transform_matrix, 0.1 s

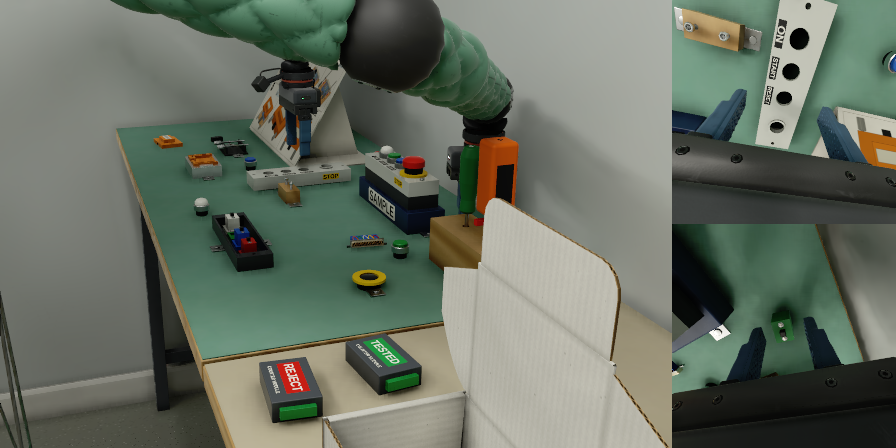R 858 -425 35, 0 0 -100, 79 -62 0, 44. L 813 18 85, 0 1 -100, 35 94 1, 80. Base. Camera -188 -1269 498, 61 71 -34, 76 -65 0
right matrix: 0.618 0.786 -0.003 0.858 0.786 -0.618 0.002 -0.425 0.000 -0.004 -1.000 0.035; gripper: 0.044
left matrix: -0.936 0.353 0.002 0.813 0.353 0.936 0.007 0.018 0.001 0.007 -1.000 0.085; gripper: 0.080
base: 0.000 0.000 0.000

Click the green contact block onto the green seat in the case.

right matrix: 0.618 0.786 -0.002 0.857 0.786 -0.618 0.002 -0.425 0.001 -0.003 -1.000 0.025
left matrix: -0.936 0.353 0.002 0.813 0.353 0.936 0.007 0.018 0.000 0.007 -1.000 0.085
